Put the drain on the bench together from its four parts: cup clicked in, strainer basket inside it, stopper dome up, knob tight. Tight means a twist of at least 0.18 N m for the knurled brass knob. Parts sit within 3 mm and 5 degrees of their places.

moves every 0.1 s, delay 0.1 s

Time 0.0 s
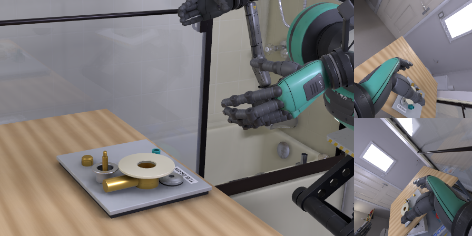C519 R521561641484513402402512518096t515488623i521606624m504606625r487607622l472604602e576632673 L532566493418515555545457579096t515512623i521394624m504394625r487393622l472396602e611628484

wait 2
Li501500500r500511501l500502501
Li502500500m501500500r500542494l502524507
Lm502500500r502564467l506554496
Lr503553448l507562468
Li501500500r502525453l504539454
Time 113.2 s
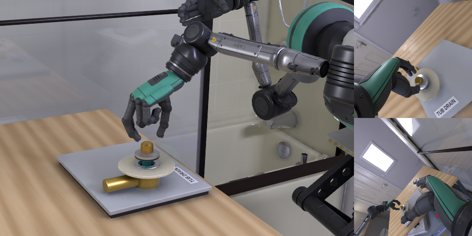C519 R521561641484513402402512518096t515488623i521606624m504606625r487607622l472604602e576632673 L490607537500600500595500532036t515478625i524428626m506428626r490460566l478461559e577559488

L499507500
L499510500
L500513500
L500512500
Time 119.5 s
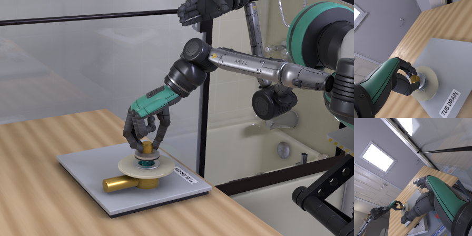C519 R521561641484513402402512518096t515488623i521606624m504606625r487607622l472604602e577632672 L489613537500600499600500505016t519469624i524437626m506438625r490457556l478458551e579563484

L501499501500519500500i498518493m500515493e505504493
L501499501501513500500t495470487m500514493
hold
Lt492470487
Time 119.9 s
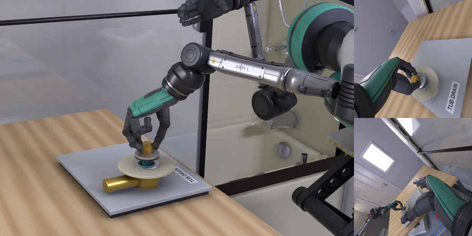C519 R520561641484513402402512518096t515488623i521606624m504606625r487607622l472604602e576632673 L489613537500600500599500484015t522468624i525436626m505439625r490457556l478458551e581565481

hold
Lt491470486
L501499501500501500500t494485495i498509497m501507497
Lt501500500i499500500m501500500
L500499501500502500500t501501500i500499500m500499500
L500499501500502500500t500502500i500498500m500499500
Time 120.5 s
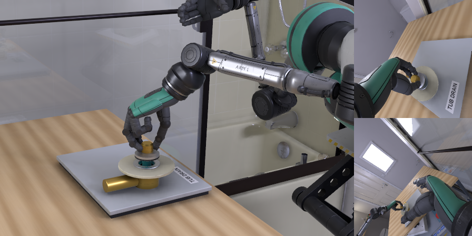C519 R521561641484513402402512518096t515488623i521606624m504606625r487607622l472604602e576632673 L489613537500600500598500483018t522470624i525435626m505437626r490457556l478458551e581565481

L501499501500502500500t499502500i500498500m500499499
L501499500500502500500t500502500i500497500m500498499
Lt497507500i499494500m500493499r500502504l500501503
Lt495506500m501492499
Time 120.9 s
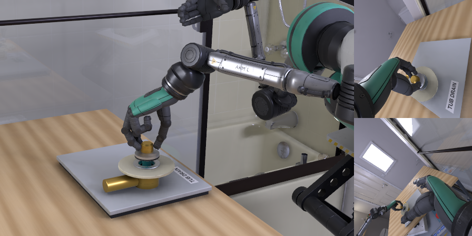C519 R521561641484513402402512518096t515488623i521606624m504606625r487607622l472604602e576632673 L489613537500600500598500480025t522473624i525432626m505434625r490457556l478459551e581566481

Lt495505500m501494500r500502507l501502506
Lt496502500i499499500m501498501
Lr500500503l500500503
Lt498500500r500500502l500500502
